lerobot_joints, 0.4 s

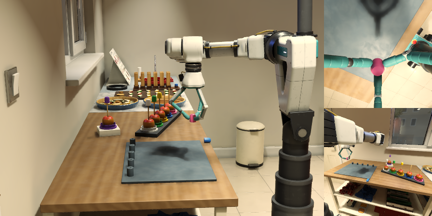R joints 88 24 -82 108 -92 97 86, 406 27 958, 0 1 -100, -100 4 0, 20, tips 0 -17 166, 14 8 166, -14 8 166. Torso joints 339. Base. Camera 572 1597 1379, -3 -98 -22, -100 3 -1
{"j1.pos": 88.4, "j2.pos": 23.8, "j3.pos": -81.7, "j4.pos": 108.2, "j5.pos": -92.0, "j6.pos": 97.1, "j7.pos": 86.0, "grip.pos": 11, "thumb_x.pos": 0.0, "thumb_y.pos": -17.1, "thumb_z.pos": 166.3, "index_x.pos": 13.6, "index_y.pos": 7.8, "index_z.pos": 166.4, "middle_x.pos": -14.2, "middle_y.pos": 8.0, "middle_z.pos": 166.4, "t1.pos": 339.5, "forward.pos": 0.0, "left.pos": 0.0, "turn_left.pos": 0.0}

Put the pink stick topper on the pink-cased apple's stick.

{"j1.pos": 91.7, "j2.pos": 40.6, "j3.pos": -77.4, "j4.pos": 114.4, "j5.pos": -85.9, "j6.pos": 101.2, "j7.pos": 76.1, "grip.pos": 3, "thumb_x.pos": 0.0, "thumb_y.pos": -14.4, "thumb_z.pos": 165.0, "index_x.pos": 9.6, "index_y.pos": 5.1, "index_z.pos": 164.5, "middle_x.pos": -10.7, "middle_y.pos": 5.8, "middle_z.pos": 164.6, "t1.pos": 339.3, "forward.pos": 0.1, "left.pos": 0.0, "turn_left.pos": 0.0}
